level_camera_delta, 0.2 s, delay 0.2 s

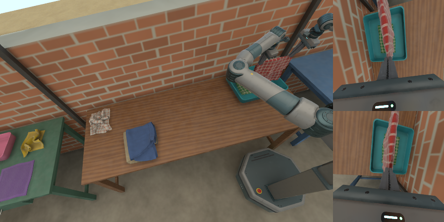R 826 820 977, -18 97 16, -20 -19 96, 3. L 593 819 922, 9 97 23, 25 20 -95, 3. Base. Camera 1198, -9 83 56, 99 11 0

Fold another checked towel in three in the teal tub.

R495554521500500500501 L494555521500500500501 B500500500
